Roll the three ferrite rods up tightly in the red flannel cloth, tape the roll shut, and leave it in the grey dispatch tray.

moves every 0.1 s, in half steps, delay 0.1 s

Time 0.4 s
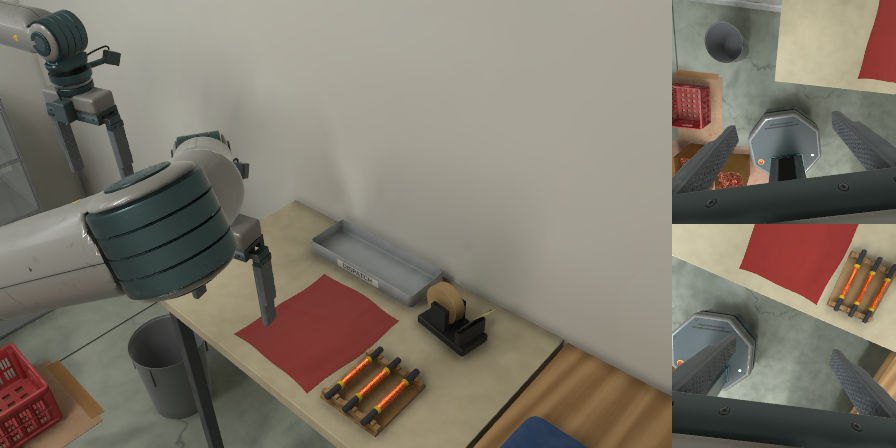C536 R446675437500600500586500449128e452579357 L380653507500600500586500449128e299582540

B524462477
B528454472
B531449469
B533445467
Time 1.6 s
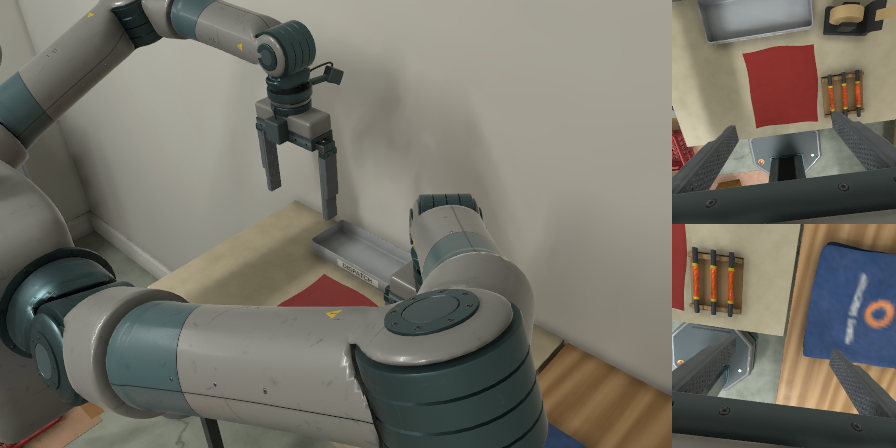C536 R522675392500600500570500429128e506579314 L475653477500600500570500429128e404583529

B511484490
B504493496
hold
hold
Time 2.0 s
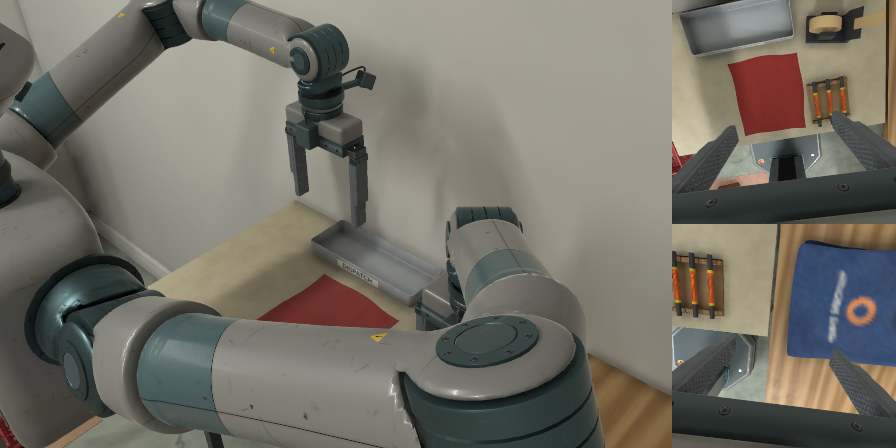C536 R528676386500600500568500427128e512579308 L485653472499600500568500427128e417583526

hold
hold
hold
hold
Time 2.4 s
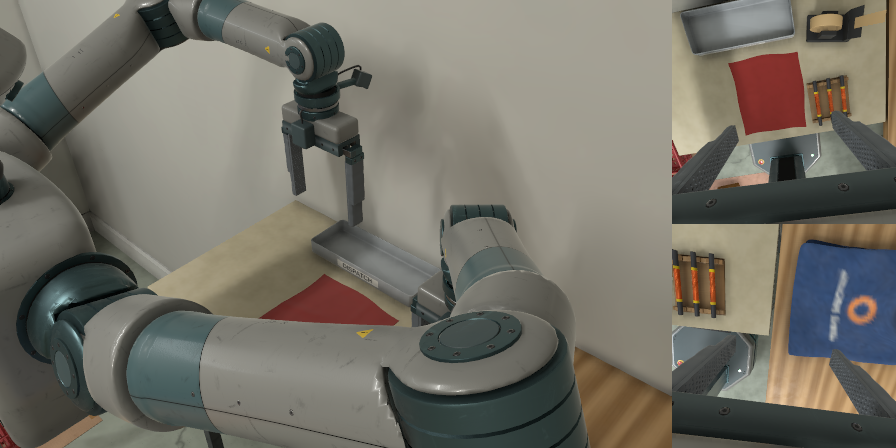C536 R528675386500600500568500427128e512579307 L484653472500600500568500427128e418583526

hold
hold
R496494499 L496496499
R498488500e504490503 L498488500e505492497
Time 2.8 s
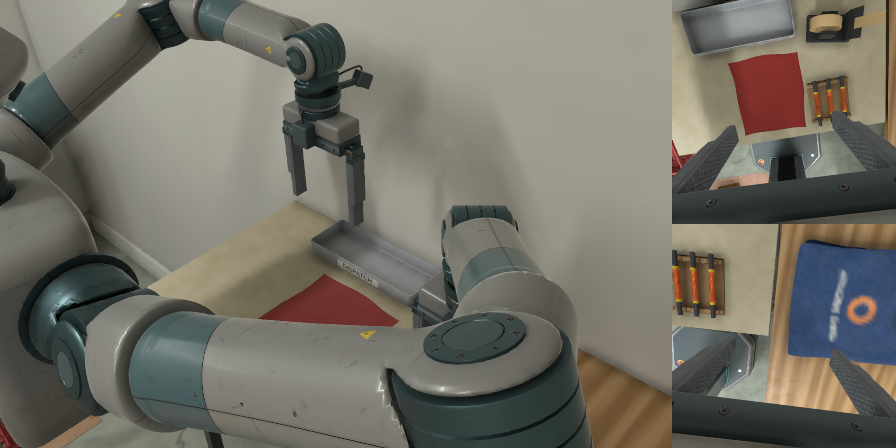C536 R528675386500600500568500427128e512579307 L484653472500600500568500427128e417583526

R498476500e503476505 L498476500e505480497
R498460500e503460505 L498458500e502464498
R496446499e501450504 L496446499e502454498
R496432499e500444502 L496434501e503446496
